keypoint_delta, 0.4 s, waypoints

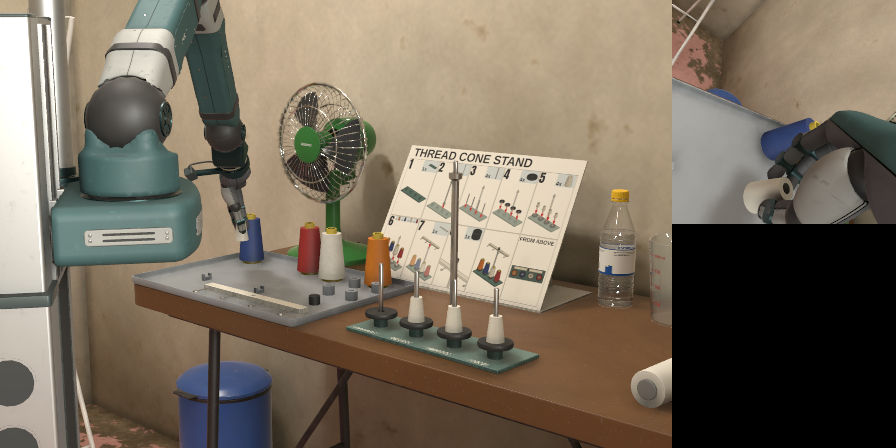R -197 379 1979, 22 97 4, -14 -1 99, 15, tips 15 32 124, 23 64 125, 6 61 125. Base. Camera 1233, 0 19 98, 100 0 0

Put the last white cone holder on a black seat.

R534480411494500508502500479t500509497i499496499m500496498 B500500500
